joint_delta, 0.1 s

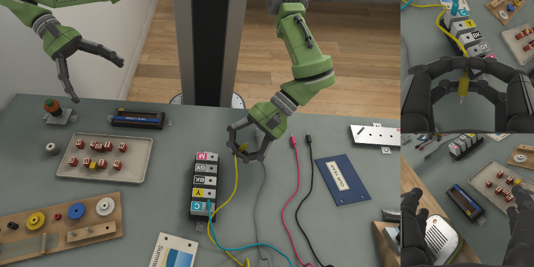R joints 64 -46 88 56 115 -148 66, 362 -333 151, 54 62 -57, 65 -74 -18, 126, tips 18 -74 147, 18 74 147, -18 74 147, -18 -74 147. L joints -4 -18 52 62 68 -80 77, 564 2 75, 41 -68 -61, -63 -69 35, 0, tips 19 6 132, 18 -5 132, -18 -10 128, -18 0 128. Torso joints 722. Base. Camera 859 -98 625, -55 3 -84, 7 100 -1

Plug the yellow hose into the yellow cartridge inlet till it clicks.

R500500499500499501500500 L468481556491404437659500t500476479i500534466m500527479r500474475 B500500500
